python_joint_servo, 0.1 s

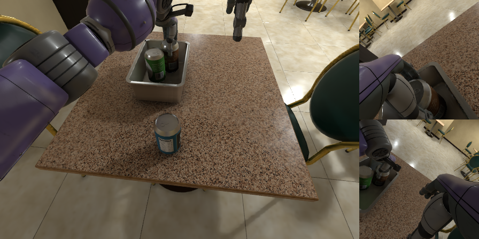R joints 136 32 -73 105 68 -98 69, 558 -60 285, 0 0 -100, 100 0 0, 96, tips 15 -12 123, 21 106 124, 4 106 125, -13 107 122. L joints 111 12 -58 47 42 -68 31, 764 102 100, 0 0 -100, -100 0 0, 64, tips 15 -7 125, 22 -84 126, 3 -88 125, -13 -84 122. Torso joints 274. Camera 198 8 427, 59 7 -80, 11 -99 0
right.servo_j([2.368, 0.551, -1.267, 1.834, 1.193, -1.711, 1.196])
right.gripper.move(0.096)
right.move_thumb(0.015, -0.012, 0.123)
right.move_index(0.021, 0.106, 0.124)
right.move_middle(0.004, 0.106, 0.125)
right.move_ring(-0.013, 0.107, 0.122)
left.servo_j([1.945, 0.205, -1.016, 0.819, 0.732, -1.182, 0.533])
left.gripper.move(0.064)
left.move_thumb(0.015, -0.007, 0.125)
left.move_index(0.022, -0.084, 0.126)
left.move_middle(0.003, -0.088, 0.125)
left.move_ring(-0.013, -0.084, 0.122)
torso.move(0.274)

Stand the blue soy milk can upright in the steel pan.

left.gripper.move(0.079)
left.move_thumb(0.015, -0.001, 0.124)
left.move_index(0.021, -0.092, 0.125)
left.move_middle(0.004, -0.094, 0.125)
left.move_ring(-0.013, -0.091, 0.122)
